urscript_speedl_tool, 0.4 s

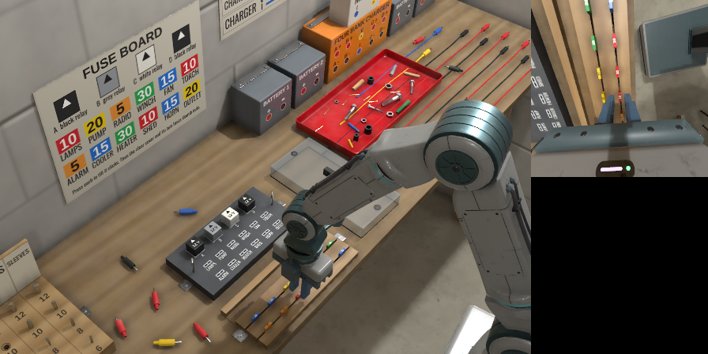R 80 1102 754, -1 100 0, 75 1 -66, 18. Base. Camera 1150, 1 72 69, 100 -1 0

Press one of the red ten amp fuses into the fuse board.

speedl(in_tool([0.000, 0.000, 0.033, 0.00, 0.00, 0.00]), a=5)
rq_move(214)
set_base([0.000, 0.000, 0.000])
